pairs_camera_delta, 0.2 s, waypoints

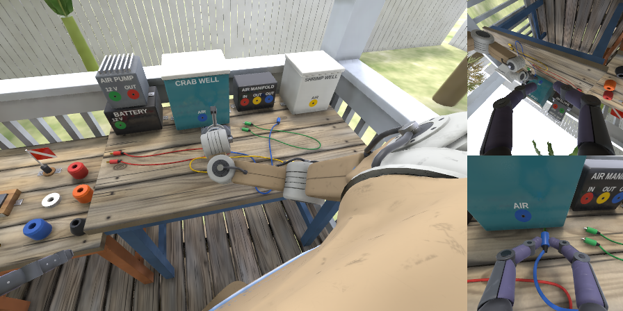R -64 -102 760, -8 -31 95, 100 -6 6, 8, tips 0 -12 146, 0 12 147. L -259 153 296, 37 -9 92, -82 44 37, 27, tips 0 22 146, 0 -21 146. Base. Head -42 48. Camera 1379, 0 -67 -74

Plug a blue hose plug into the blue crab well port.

R: position x=-33 y=+4 z=-3 rotation rx=+0.0 ry=-2.6 rz=-3.1 grip=-8 thumb thumb_x=+0 thumb_y=+17 thumb_z=-8 index index_x=+0 index_y=-26 index_z=-13 | L: position x=+0 y=+0 z=+0 grip=+1 thumb thumb_x=+0 thumb_y=+0 thumb_z=+0 index index_x=+0 index_y=+0 index_z=+0 | base forward=+0 left=+0 turn_left=+0.0
